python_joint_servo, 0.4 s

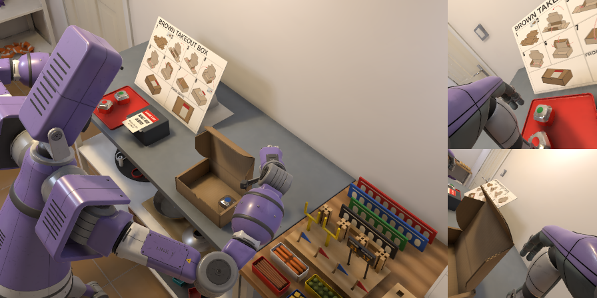R joints 76 56 -44 90 98 -50 -34, 593 -217 190, 29 26 -92, 59 71 39, 63, tips 15 8 125, 21 85 125, 4 85 125, -13 86 121. L joints 85 96 -77 114 39 -56 76, 450 513 131, 16 12 -98, -79 -58 -20, 76, tips 15 -1 125, 21 -92 126, 4 -92 126, -13 -93 122. Torso joints 470. Base. Camera -172 -927 1272, 46 55 -69, 77 -63 1
right.servo_j([1.324, 0.983, -0.766, 1.579, 1.702, -0.878, -0.588])
right.gripper.move(0.063)
right.move_thumb(0.015, 0.008, 0.125)
right.move_index(0.021, 0.085, 0.125)
right.move_middle(0.004, 0.085, 0.125)
right.move_ring(-0.013, 0.086, 0.121)
left.servo_j([1.492, 1.669, -1.344, 1.990, 0.679, -0.972, 1.319])
left.gripper.move(0.076)
left.move_thumb(0.015, -0.001, 0.125)
left.move_index(0.021, -0.092, 0.126)
left.move_middle(0.004, -0.092, 0.126)
left.move_ring(-0.013, -0.093, 0.122)
torso.move(0.470)
base.move(0.000, 0.000, 0.000)

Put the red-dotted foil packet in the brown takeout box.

left.servo_j([1.398, 1.621, -1.431, 1.880, 0.517, -0.841, 1.470])
left.move_thumb(0.014, -0.001, 0.124)
left.move_index(0.021, -0.091, 0.126)
left.move_middle(0.004, -0.091, 0.126)
